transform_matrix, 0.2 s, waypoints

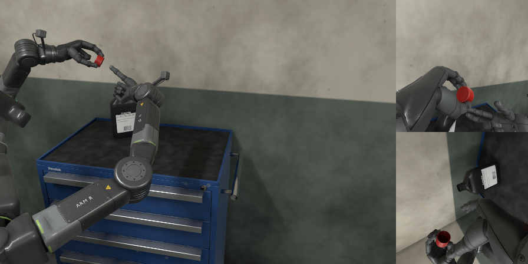R 514 259 1258, -40 80 45, 35 58 -74, 96, tips 15 -10 124, 24 102 125, 7 104 126, -10 40 66, -21 39 60. L 469 314 1315, 75 -43 -50, -65 -58 -49, 32, tips 15 -22 124, 23 -70 125, 6 -70 125, -10 -43 56, -22 -42 51. Camera 125 -847 1540, 52 76 -40, 83 -56 2
right matrix: 0.850 0.347 -0.396 0.514 0.136 0.582 0.801 0.259 0.508 -0.735 0.448 1.258; gripper: 0.096; thumb: 0.015 -0.010 0.124; index: 0.024 0.102 0.125; middle: 0.007 0.104 0.126; ring: -0.010 0.040 0.066; little: -0.021 0.039 0.060
left matrix: 0.082 -0.653 0.753 0.469 -0.696 -0.578 -0.426 0.314 0.713 -0.489 -0.502 1.315; gripper: 0.032; thumb: 0.015 -0.022 0.124; index: 0.023 -0.070 0.125; middle: 0.006 -0.070 0.125; ring: -0.010 -0.043 0.056; little: -0.022 -0.042 0.051

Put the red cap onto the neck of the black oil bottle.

right matrix: 0.776 0.502 -0.383 0.522 0.094 0.509 0.856 0.268 0.624 -0.700 0.348 1.235; index: 0.024 0.104 0.125; middle: 0.007 0.105 0.125
left matrix: 0.258 -0.665 0.701 0.487 -0.696 -0.631 -0.342 0.325 0.670 -0.400 -0.625 1.305; gripper: 0.017; thumb: 0.017 -0.043 0.119; index: 0.022 -0.060 0.123; middle: 0.006 -0.060 0.122; ring: -0.011 -0.043 0.055
